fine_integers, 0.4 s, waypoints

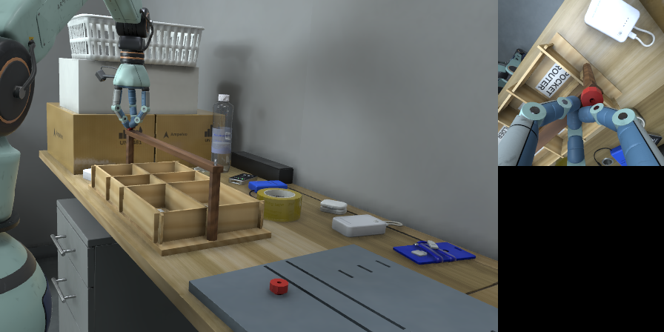R 343 514 174, -1 0 -100, 98 21 -1, 2, tips 0 -10 146, -4 7 140, -9 -4 143. Base. Camera -61 -661 325, 54 82 -20, 84 -54 6
34309,51365,17410,-19667,-24463,96,237,0,-953,14598,-390,670,13976,-948,-393,14303,0,0,0

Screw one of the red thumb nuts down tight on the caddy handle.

34141,51473,19410,-19629,-24482,89,1671,0,-1646,14697,1383,825,14698,-1422,850,14648,4,10,0
